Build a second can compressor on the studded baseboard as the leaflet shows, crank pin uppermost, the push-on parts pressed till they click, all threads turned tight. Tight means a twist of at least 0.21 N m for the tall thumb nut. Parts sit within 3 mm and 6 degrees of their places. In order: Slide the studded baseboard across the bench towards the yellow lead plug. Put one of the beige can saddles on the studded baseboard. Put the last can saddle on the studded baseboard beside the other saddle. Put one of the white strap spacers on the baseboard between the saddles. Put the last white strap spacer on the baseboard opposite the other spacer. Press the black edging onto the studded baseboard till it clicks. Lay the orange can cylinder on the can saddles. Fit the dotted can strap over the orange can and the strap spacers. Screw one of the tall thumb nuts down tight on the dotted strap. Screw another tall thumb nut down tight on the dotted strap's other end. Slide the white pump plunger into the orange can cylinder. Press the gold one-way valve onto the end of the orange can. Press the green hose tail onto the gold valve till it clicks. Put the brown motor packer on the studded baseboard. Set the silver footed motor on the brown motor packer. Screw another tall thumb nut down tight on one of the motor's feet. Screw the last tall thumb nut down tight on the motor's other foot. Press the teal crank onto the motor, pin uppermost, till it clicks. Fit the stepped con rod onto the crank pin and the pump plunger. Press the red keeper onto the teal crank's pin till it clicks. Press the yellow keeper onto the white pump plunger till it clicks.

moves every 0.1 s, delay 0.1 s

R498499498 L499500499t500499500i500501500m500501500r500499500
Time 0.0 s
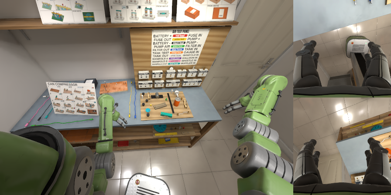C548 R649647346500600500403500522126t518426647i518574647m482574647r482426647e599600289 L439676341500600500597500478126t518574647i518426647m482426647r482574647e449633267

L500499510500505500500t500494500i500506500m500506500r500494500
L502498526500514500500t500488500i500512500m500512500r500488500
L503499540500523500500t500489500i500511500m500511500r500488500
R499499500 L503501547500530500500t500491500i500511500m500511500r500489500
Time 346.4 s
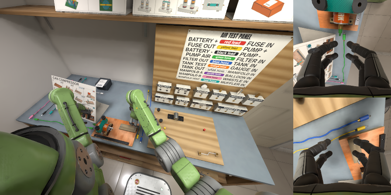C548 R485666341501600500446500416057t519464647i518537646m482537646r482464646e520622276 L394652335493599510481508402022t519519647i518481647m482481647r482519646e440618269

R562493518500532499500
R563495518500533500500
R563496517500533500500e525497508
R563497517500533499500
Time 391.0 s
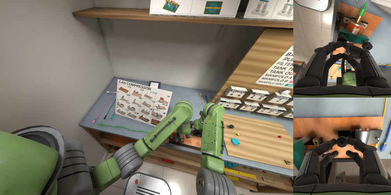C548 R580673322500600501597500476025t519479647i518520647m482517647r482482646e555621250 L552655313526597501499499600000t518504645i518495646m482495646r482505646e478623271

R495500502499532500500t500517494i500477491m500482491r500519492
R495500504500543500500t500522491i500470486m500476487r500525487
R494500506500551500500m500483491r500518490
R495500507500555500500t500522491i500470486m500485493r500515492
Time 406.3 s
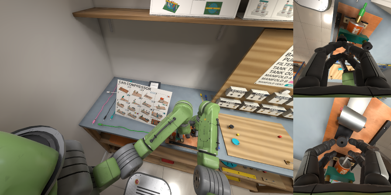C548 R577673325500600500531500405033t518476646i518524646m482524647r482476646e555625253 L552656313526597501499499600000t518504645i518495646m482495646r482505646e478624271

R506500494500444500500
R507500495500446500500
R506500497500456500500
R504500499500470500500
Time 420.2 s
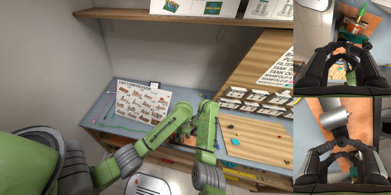C548 R577674329500600500446500416020t518483646i518518646m482505642r482495642e556631258 L552656313526597501499499600000t518504645i518495646m482495646r482505646e477624271

R502499503500526499500
R503499502500526499500
R503499502500526500500
R503499502500527500500
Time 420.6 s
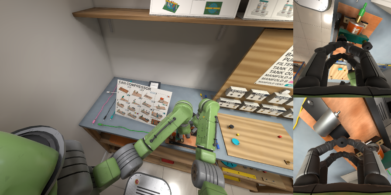C548 R578674330500600500419500442019t518483646i518518646m482505642r482495642e556633260 L552656313526597501499499600000t518504645i518495646m482495646r482505646e477624271

R503499501500527500500
R503499501500526500500
R503499501500526500500
R503499500499527500500
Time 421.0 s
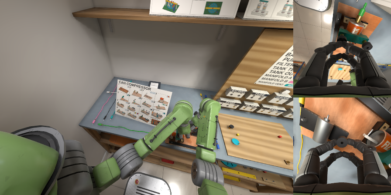C548 R580674331500600500403500476019t518483646i518518646m482505642r482495642e557634261 L552656313526597501499499600000t518504645i518495646m482495646r482505646e477624271

R504499500500527500500
R504499500500526500500
R503498499500525500500i499463479m500477486
R502499500500520500500
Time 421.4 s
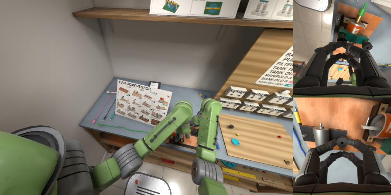C548 R582674331500600500401500514019t517483646i518518646m482505642r482495642e558635262 L552656313526597501499499600000t518504645i518495646m482495646r482505646e477624271

R501499500500514500500
R501498500500510500500t502526487i499463479
R501499500500509500500i499463479
R501499500500509500500i498463479
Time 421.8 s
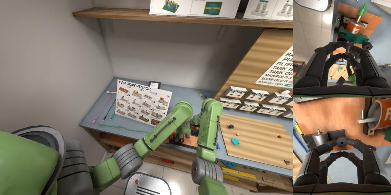C548 R582674331500600500407500536019t517483646i518518646m482505642r482495642e558636262 L552656313526597501499499600000t518504645i518495646m482495646r482505646e477624271

R501499499500509500500i498463479
R500499500500506500500i498463479
Ri498463479e500491500
Ri498463479
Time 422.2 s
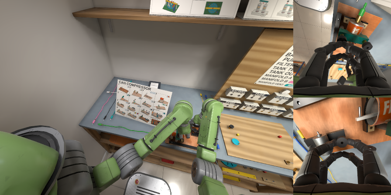C548 R583674331500600501411500545019t517483646i518518646m482505642r482495642e559637262 L552656313526597501499499600000t518504645i518495646m482495646r482505646e477624271

Ri498463479
Ri498463479
Rt501520491i498471486m500482490r500517490
R499499500500500500500t500507497i499489496m500494497r500506497
R499499500500497500500t500499500i500501500m500501500r500499500
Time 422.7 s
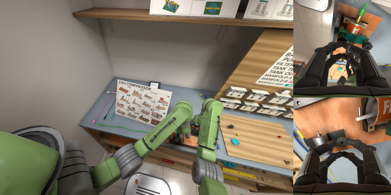C548 R583674331500600500411500545020t517482646i518518646m482505642r482495642e558636262 L552656313526597501499499600000t518504645i518495646m482495646r482505646e477624271

R499499500499493500500t500499500m500501500
R498499500499487500500t501499500i500502500m500501500r500499500
R496500501500478500500t500498500i500502500m500502500r500498500
R495500501500468500500t501495500i500504500m500507501r500493501
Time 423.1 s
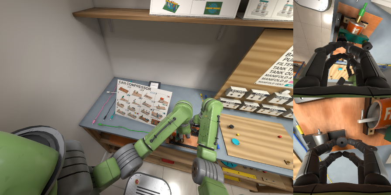C548 R582674331500600500405500531025t517480646i518521646m482507642r482493642e558635262 L552656313526597501499499600000t518504645i518495646m482495646r482505646e478624271

R493500500500459500500i500504500m500512503r500488503
R492499499500452500500i500502500m500512503r500488503
R492500498500449500500t501500500m500510503r500491503
R493500496500448500500r500494501
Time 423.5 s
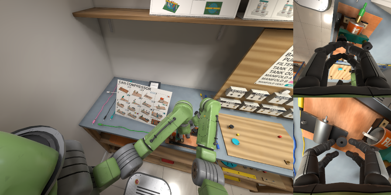C548 R580674331500600500405500470033t518475646i518524646m482519645r482481645e557633261 L552656313526597501499499600000t518504645i518495646m482495646r482505646e478624271

R493500495500448500500t500501500r500496501
R494500494500448500500m500502500
R496500493500449500500
R497499493500450500500m500501500
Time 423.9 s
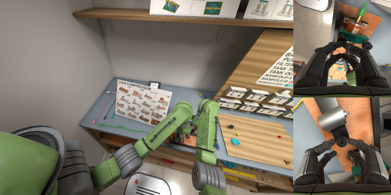C548 R577674329500600500452500412032t518476646i518524646m482523646r482476646e556630258 L552656313526597501499499600000t518504645i518495646m482495646r482505646e478624271

R498499494500459500500
R499500495500472500500
R500500497500485500500e499493496 Le497506498
hold
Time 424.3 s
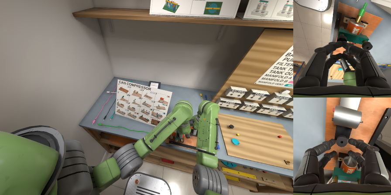C548 R576674326500600500502500400032t518476646i518524646m482524646r482476646e555628255 L552656313526597501499499600000t518504645i518495646m482495646r482505646e478624271

hold
hold
Rt500502500i500498500m500498500r500502500
Rt500508500i500492500m500492500r500508500
Rt500504500i500497500m500498500r500502500
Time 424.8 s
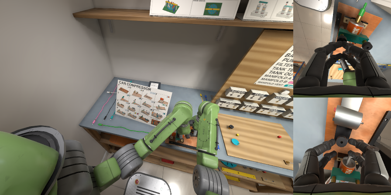C548 R576674326500600500504500400030t518477646i518523646m482523646r482477646e555627254 L552656313526597501499499600000t518504645i518495646m482495646r482505646e478625271

Rt500506498i500490497m500490497r500510497
Rt500516493i500477490m500478490r500521490
Rt500525487i500465481m500467482r500533482
Rr500525485
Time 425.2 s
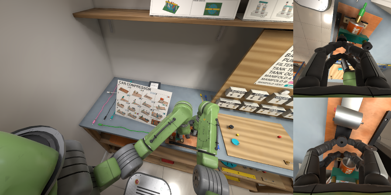C548 R576674326500600500504500400023t518480646i518519646m482506641r482493641e555627254 L552656313526597501499499600000t518504645i518495646m482495646r482505646e478625271

Rt500527487i500464480m500479488r500521488
Ri500464481m500479489r500521489
hold
Rm500479488
R500499500500501500500
R500499501500506500500
R500499502500512499500
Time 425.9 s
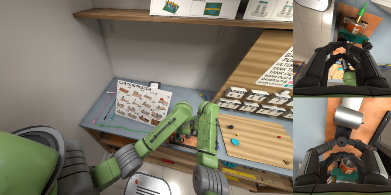C548 R576674326500600500504500400022t518481646i518519646m482505641r482495641e555627254 L552656313526597501499499600000t518504645i518495646m482495646r482505646e478625271

R500499503500518499500
R500499503500523500500
R501499504500526500500
R501499504500528500500
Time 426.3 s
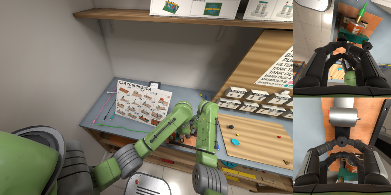C548 R576674328500600500479500402020t517482645i518518645m482505641r482495641e555628256 L552656313526597501499499600000t518504645i518495646m482495646r482505646e478625271

R501499504500528500500
R502500503500527500500
R503500503500528500500
R503500503500527500500
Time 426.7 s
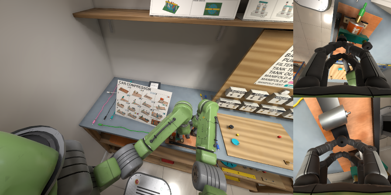C548 R577674329500600500443500418019t516483645i518518645m482505641r482495641e556630258 L552656313526597501499499600000t518504645i518495646m482495646r482505646e478625271

R502500502500521500500
R501500501500514500500
R499500500500496500500
R499500499t503525488i499464480
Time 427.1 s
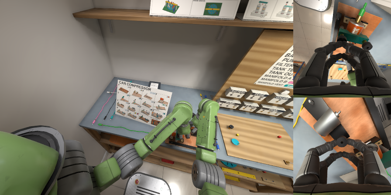C548 R578674330500600500422500438020t516482645i518518645m482505641r482495641e556631259 L552656313526597501499499600000t518504645i518495646m482495646r482505646e478625271

Ri499464480
Ri498464480
Ri498464480
R501500500500503500500i498464480
R501500501500508500500i498464480
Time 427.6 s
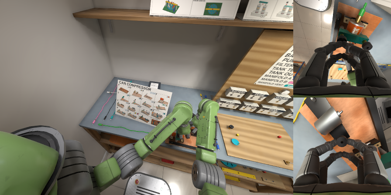C548 R578674330500600500427500431020t517482645i518518645m482505641r482495641e556631259 L552656313526597501499499600000t518504645i518495646m482495646r482505646e478625271

R502500501500513500500i498464480
R502500501500515500500i498464480
R502500501500515500500i498464480
R501500501500511500500i498464480
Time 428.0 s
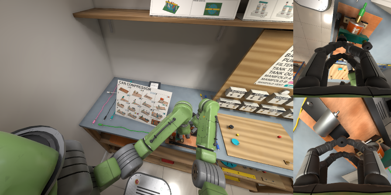C548 R578674330500600500418500442020t517482645i518518645m482505641r482495641e557631260 L552656313526597501499499600000t518504645i518495646m482495646r482505646e478625271

R500500500500499500500i498464480
R499500500500496500500i497464480
R500500500i497464480
Ri497464480
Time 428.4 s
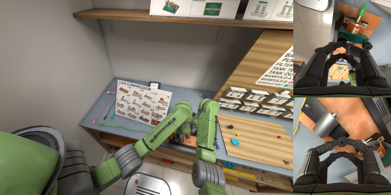C548 R578674331500600500417500445020t517482645i518518645m482505641r482495641e557631260 L552656313526597501499499600000t518504645i518495646m482495646r482505646e478625271

Ri497464480
Rt501523490i497467483m500481489r500519489
Rt501511496i499484494m500491495r500509495
Rt500499500i500500501m500500501r500500501
Ri500501500m500501500r500499500
Rt500498500i500501500m500501500r500499500
Ri500501499m500501499r500499499
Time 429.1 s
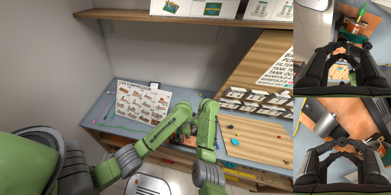C548 R579674331500600500416500445025t517480646i518521646m482507642r482493642e557631260 L552656313526597501499499600000t518504645i518495646m482495646r482505646e478625271

Rt500497500i500503500m500503500r500497500
Rt501492500i500507500m500513503r500487503
Rt501493501m500516504r500485504
Rt501497500i500503500m500514503r500486503
Rt501500500m500509502r500491502
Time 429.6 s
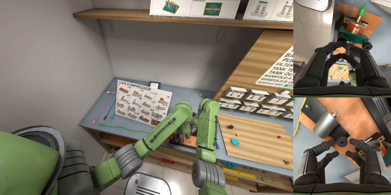C548 R579674331500600500416500446038t518473646i518527646m482520645r482481645e557631260 L552656313526597501499499600000t518504645i518495646m482495646r482505646e478625271

R503491500500499500500
R509478500500496500500
R524475501500489500500
R542481503500481500500
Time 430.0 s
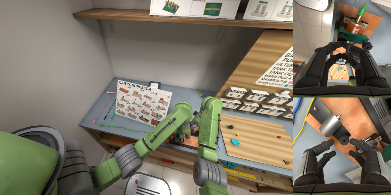C548 R581669331500600500418500442038t518473646i518527646m482526646r482474646e557629261 L552656313526597501499499600000t518504645i518495646m482495646r482505646e478625271

R555487504500473500500m500501500
R560492504500469500500
R560496504500467499500
R558498504501466499500
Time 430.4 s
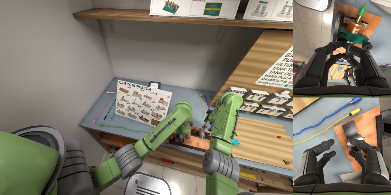C548 R604664332499600499447499415038t518473646i518527646m482527646r482474646e567621267 L552656313526597501499499600000t518504645i518495646m482495646r482505646e477625271

R557499504501466499500
R558501504501466499500
R559503504501467499500
R558505504501470499500
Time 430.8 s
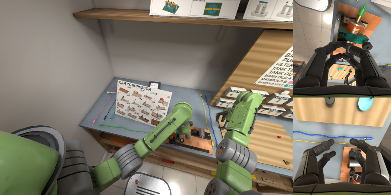C548 R628664334499600499494499400038t518473646i518527646m482527646r482474646e580613274 L552656313526597501499499600000t518504645i518495646m482495646r482505646e477625271

R549509503501477499500
R535514502501484499500
R518512502502491498500
R506505501
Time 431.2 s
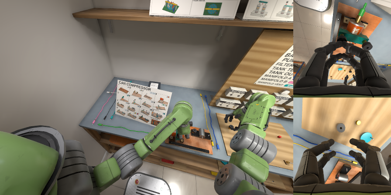C548 R647669335499600499524499403038t518473646i518527646m482527646r482474646e593605280 L551656313526597501499499600000t518504645i518495646m482495646r482505646e477625271

R500501501
hold
L498511498
R503506502
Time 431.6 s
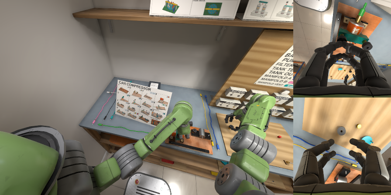C548 R648669335500600500525500403038t518473646i518527646m482527646r482474646e594606279 L552656313526597501499499600000t518504645i518495646m482495646r482505646e477625271

R510515504499500500500
R511520503
R507522502500499500500
R503520501
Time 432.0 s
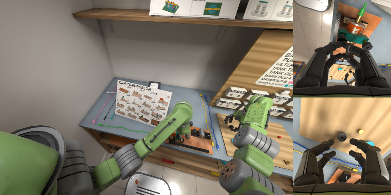C548 R651676336500600499526499403038t518473646i518527646m482527646r482474646e597604282 L552656313526597501499499600000t518504645i518495646m482495646r482505646e477625271

R501515500
R500508500
R499503500
hold
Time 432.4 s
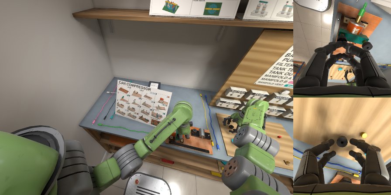C548 R652682337500600499526500403038t518473646i518527646m482527646r482474646e599605283 L552656313526597501499499600000t518504645i518495646m482495646r482505646e477625271

hold
Rm500499500
Rt500504500i500496500m500495500r500504500
hold
Rt500504500i500496500m500495500r500504500
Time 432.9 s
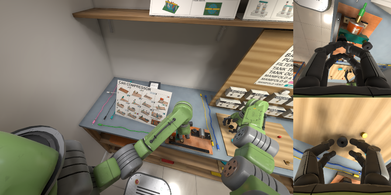C548 R651682337500600500526500404036t518474646i518526646m482526646r482475646e598605283 L552656313526597501499499600000t518504645i518495646m482495646r482505646e477625271

Rt500504500i500496500m500496500r500504500
Rt500504500i500496500m500496500r500504500
Rt500504500i500496500m500496500r500504500
Rt500504500i500496500m500496500r500504500
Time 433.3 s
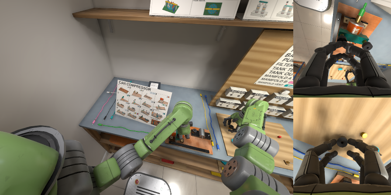C548 R651682337500600500526500403026t518480646i518521646m482520646r482480646e598605283 L552656313526597501499499600000t518504645i518495646m482495646r482505646e477625271

Rt500499500i500501500m500496500r500504500
Rm500496500r500504500
Rm500496500r500504500
Rm500496500r500504500
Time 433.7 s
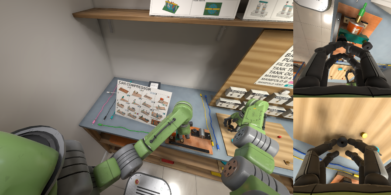C548 R652682337500600500526500403026t518480646i518522647m482515646r482484646e598605283 L552656313526597501499499600000t518504645i518495646m482495646r482505646e477625271

Rm500495500r500504500
Rm500495500r500504500
Rm500495500r500504500
Rm500495500r500504500
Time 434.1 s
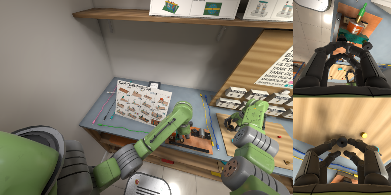C548 R651682337500600500526500403027t518479646i518522646m482510646r482489646e598605283 L552656313526597501499499600000t518504645i518495646m482495646r482505646e477625271

Rm500495500r500504500
Rr500504500
Rt500502499i500496499m500496498r500503498
Rt500500501i500500501m500498499r500501499
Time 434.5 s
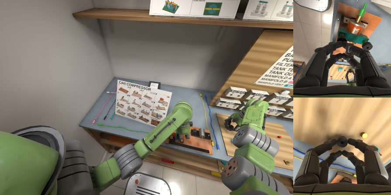C548 R651682337500600500526500403026t518480646i518522646m482506647r482492647e598605283 L552656313526597501499499600000t518504645i518495646m482495646r482505646e477625271

Rt500504501i500496501r500503500
Rt500502500i500496499m500495498r500505499
Rt500507497i500489496m500488495r500512495
Rt500510495i500483493m500482491r500517491
Rt500511495
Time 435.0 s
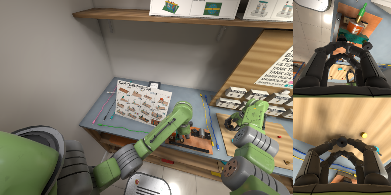C548 R651682337500600500526500404023t518481647i518519647m482505647r482493647e598605283 L552656313526597501499499600000t518504645i518495646m482495646r482505646e477625271

Rt500511496m500482491r500517491
hold
hold
R499488499500504500500
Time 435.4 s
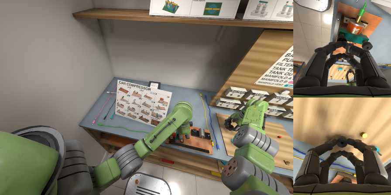C548 R651682337500600500526500403021t518482646i518519646m482504646r482494646e598605283 L552656313526597501499499600000t518504645i518495646m482495646r482505646e477625271

R497477499500510500500
R493474498500519500500
R487477496500527500500
R484481495500532500500
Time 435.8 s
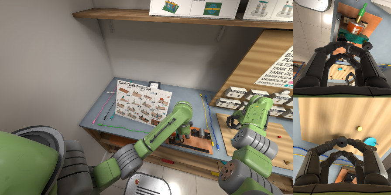C548 R650673336500600500507500400021t518482646i518519646m482504646r482494646e597605281 L552656313526597501499499600000t518504645i518495646m482495646r482505646e477625271

R481485494500534500500
R480489494499533501500
R480491494499533501500
R481493495500534501500
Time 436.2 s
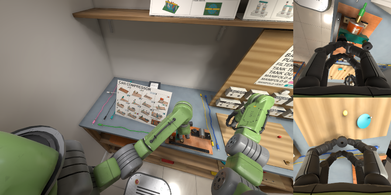C548 R642667334501600500460501408021t518482646i518519646m482504646r482494646e591610277 L552656313526597501499499600000t518504645i518495646m482495646r482505646e477625271

R481494495500534501500
R481495495499534501500
R481496494499533500500
R481497494499533500500
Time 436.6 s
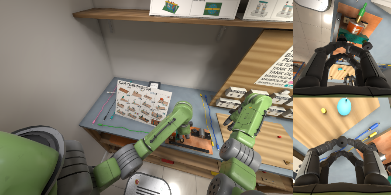C548 R635665332500600500421501439021t518482646i518519646m482504646r482494646e586615274 L552656313526597501499499600000t518504645i518495646m482495646r482505646e477625271

R481497494500533501500
R481497495500534501500
R480498494500534501500
R480499494500533501500
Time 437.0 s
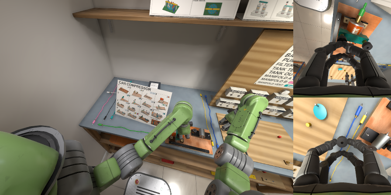C548 R627663329501600501401501484021t518482646i518519646m482504646r482494646e580620271 L552656313526597501499499600000t518504645i518495646m482495646r482505646e477625271

R480500494499533501500
R479501494499533501500
R477502493500533501500
R476503493500532501500
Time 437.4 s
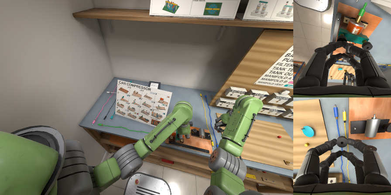C548 R618663326500600501405500532021t518482646i518519646m482504646r482494646e575624268 L552656313526597501499499600000t518504645i518495646m482495646r482505646e477625271

R477505493499531501500
R482511495499524500500
R488515497500516500500
R495511498500508501500
